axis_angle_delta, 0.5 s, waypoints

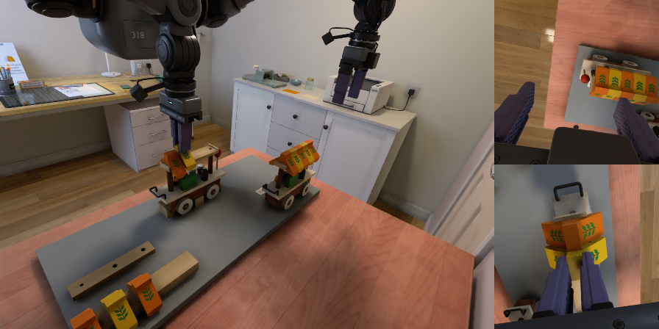R 380 -141 209, 0 -1 -100, -100 0 0, 15. L 604 238 331, 0 0 -100, 0 -100 0, 94. Base. Camera 839 -454 486, -54 67 -51, 74 66 9

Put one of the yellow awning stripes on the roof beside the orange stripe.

right position: -0.3 -0.1 -2.2; rotation: -0.93 -0.32 -0.20 0.1; gripper: 0.0
left position: 0.0 0.0 0.0
base: 0.0 0.0 0.0
